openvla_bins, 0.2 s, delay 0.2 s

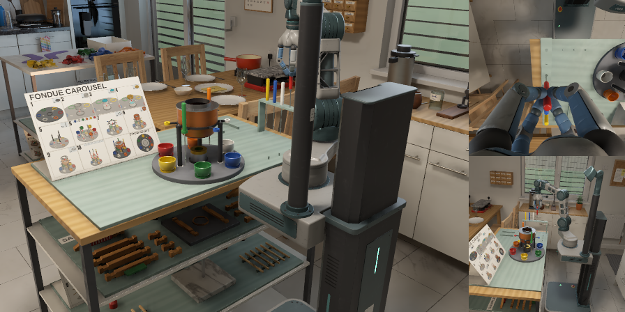R 219 -325 1747, -1 92 39, -100 -4 7, 7, tips 0 -12 157, 13 0 157, 0 14 157, -13 0 157. Base. Camera 673, 1 -92 -39

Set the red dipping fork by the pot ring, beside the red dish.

128 111 121 128 128 128 0 128 128 128 128 128 128 128 128 128 128 128 128 128 128 128
